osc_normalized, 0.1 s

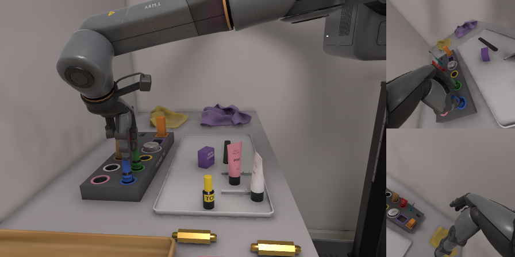R 603 -69 1176, 0 0 -100, 100 0 0, 96, tips 17 -13 122, 29 106 123, 6 107 125, -18 107 121. L 650 330 892, -5 -1 -100, -20 98 0, 24, tips 17 -26 124, 25 -67 125, 6 -66 124, -13 -40 62. Camera 428 842 1108, 14 -94 -31, -99 -13 -4

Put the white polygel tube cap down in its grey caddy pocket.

[0.000, 0.000, 0.000, 0.000, 0.000, 0.000, -1.00, 0.000, 0.000, 0.000, 0.000, 0.000, 0.000, 0.000, 0.000, 0.000, 0.000, 0.000, 0.000, -0.100, 0.006, 0.022, 0.000, -0.002, -0.147, 0.53, 0.000, 0.000, 0.000, 0.000, 0.000, 0.000, 0.000, 0.000, 0.000, 0.002, -0.002, 0.007]
